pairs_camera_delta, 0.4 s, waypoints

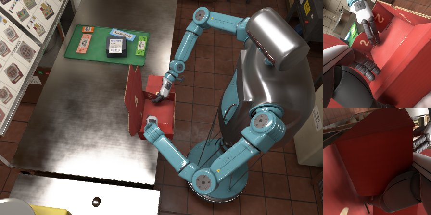R -35 -43 1510, -63 50 60, -8 73 -68, 0, tips 13 42 124, 21 53 126, 4 54 126. L -64 110 1351, -28 44 85, -7 88 -48, 61, tips 15 -9 124, 22 -86 125, 4 -84 125. Base. Camera 2115, 4 -54 -84

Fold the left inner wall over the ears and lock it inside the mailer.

R: position x=+2 y=+5 z=+9 rotation rx=+0.2 ry=-0.2 rz=-0.4 thumb thumb_x=+5 thumb_y=+32 thumb_z=-16 index index_x=-2 index_y=-22 index_z=-11 middle middle_x=+1 middle_y=-11 middle_z=-6 | L: position x=-1 y=+6 z=+8 rotation rx=-1.7 ry=-0.3 rz=+0.1 grip=-5 thumb thumb_x=+0 thumb_y=-5 thumb_z=+0 index index_x=+0 index_y=+1 index_z=+0 middle middle_x=+0 middle_y=+0 middle_z=+0 | base forward=+0 left=+0 turn_left=+0.0
